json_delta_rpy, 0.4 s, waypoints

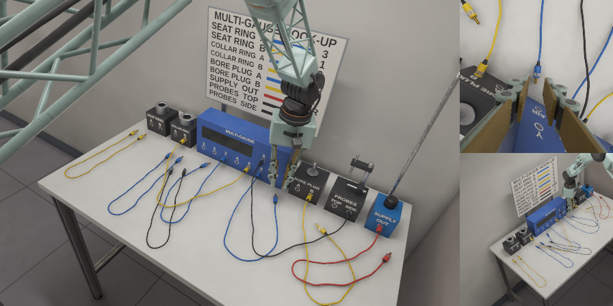R 922 -193 89, 0 0 -100, -41 91 0, 26. Base. Camera 193 -384 754, 70 37 -62, 52 -85 8

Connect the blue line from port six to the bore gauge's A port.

{"arm": {"position": {"x": -19.4, "y": -7.8, "z": -39.8}, "rotation": {"roll": 0.3, "pitch": 0.0, "yaw": -0.1}}}
